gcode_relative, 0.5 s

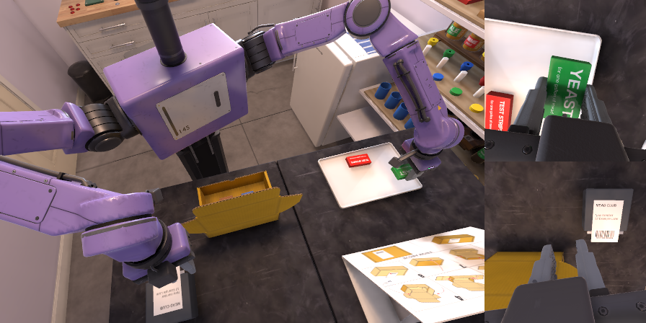R 471 -220 295, 17 -3 -98, -16 -99 0, 28. L 566 486 84, 8 16 -98, 92 -38 1, 43. Base. Camera 591 -117 760, -46 23 -85, 55 83 -7

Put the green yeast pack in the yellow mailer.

T2 G91 G1 X-6.2 Y-11.7 Z3.9 A-0.3 B0.3 C-1.7 S35.0
